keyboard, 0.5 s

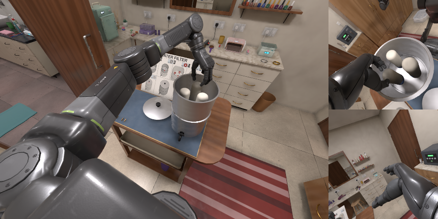R 492 99 -27, -15 30 94, 92 -32 24, 96, tips 15 -12 123, 21 106 124, 4 106 125, -13 107 122, -28 104 102. L 169 353 493, 0 100 0, -66 0 75, 33, tips 15 -23 124, 24 -72 125, 7 -71 126, -10 -41 66, -21 -39 60. Base. Head 30 48. Camera 1471, 1 75 66, 100 -2 0

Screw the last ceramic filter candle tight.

R> a1 L> a1 f1 q45 z20 thumb 0 4 0 index 0 -3 0 middle 0 -4 0 B 0 0 0.1
